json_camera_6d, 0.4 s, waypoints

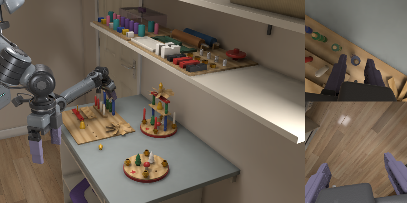R -297 135 994, -4 91 41, -23 39 -89, 94. L -256 -29 2250, 24 70 68, 77 29 -57, 33. Base. Camera 1043, 4 -91 -41
{"right": {"position": [-0.297, 0.135, 0.994], "rotation": [0.974, 0.126, -0.190, -0.225, 0.389, -0.893], "gripper": 0.094}, "left": {"position": [-0.256, -0.029, 2.250], "rotation": [0.589, -0.657, 0.471, 0.772, 0.285, -0.568], "gripper": 0.033}, "base": [0.000, 0.000, 0.000]}

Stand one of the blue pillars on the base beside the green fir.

{"right": {"position": [-0.297, 0.135, 0.994], "rotation": [0.974, 0.126, -0.191, -0.225, 0.390, -0.893], "gripper": 0.094}, "left": {"position": [-0.247, 0.009, 2.281], "rotation": [0.587, -0.663, 0.465, 0.772, 0.285, -0.568], "gripper": 0.033}, "base": [0.000, 0.000, 0.000]}
